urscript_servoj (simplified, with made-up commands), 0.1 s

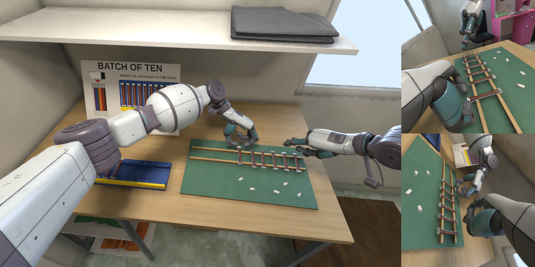R joints 60 83 -57 117 67 -23 -19, 639 -388 91, 41 -10 -91, 58 80 17, 0, tips 45 96 117, 41 136 149, 8 49 80. L joints 90 10 -78 59 108 -69 -49, 721 -164 21, -33 -4 -94, 4 100 -5, 9, tips 24 -37 133, 26 -80 135, 9 -54 92. Torso joints 468. Base. Head 0 46. Camera 203 0 630, 70 0 -72, 0 -100 0
right: servoj([1.0435, 1.4488, -0.9948, 2.0507, 1.1608, -0.4004, -0.3398])
right: rq_move(255)
right: set_thumb([0.045, 0.096, 0.117])
right: set_index([0.041, 0.136, 0.149])
right: set_middle([0.008, 0.049, 0.080])
left: servoj([1.5637, 0.1770, -1.3598, 1.0334, 1.8882, -1.2098, -0.8536])
left: rq_move(236)
left: set_thumb([0.024, -0.037, 0.133])
left: set_index([0.026, -0.080, 0.135])
left: set_middle([0.009, -0.054, 0.092])
set_torso([0.468])
set_base([0.000, 0.000, 0.0000])
set_head([-0.0010, 0.7980])

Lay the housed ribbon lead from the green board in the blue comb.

right: servoj([1.0433, 1.4493, -0.9951, 2.0508, 1.1620, -0.3988, -0.3409])
right: set_thumb([0.045, 0.096, 0.118])
right: set_index([0.041, 0.137, 0.149])
left: servoj([1.5584, 0.1744, -1.3615, 1.0283, 1.8807, -1.2046, -0.8586])
left: set_thumb([0.024, -0.038, 0.133])
left: set_index([0.026, -0.079, 0.135])
left: set_middle([0.008, -0.054, 0.092])
set_base([0.000, 0.000, 0.0002])
